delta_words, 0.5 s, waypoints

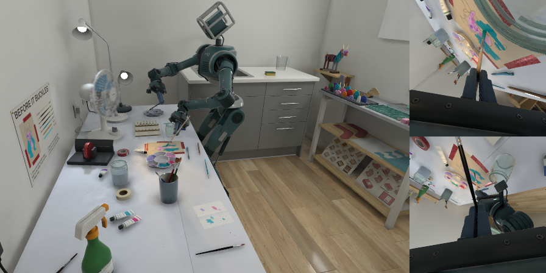R -245 480 1542, 32 63 -71, 48 53 69, 3. L -140 606 1367, -14 47 -87, 78 59 19, 7. Base. Camera 685, 1 42 91, 100 -3 0

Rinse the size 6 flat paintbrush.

R right 0 close 3 L right 14 up 27 near 28 tipright 1 close 7 B500500500
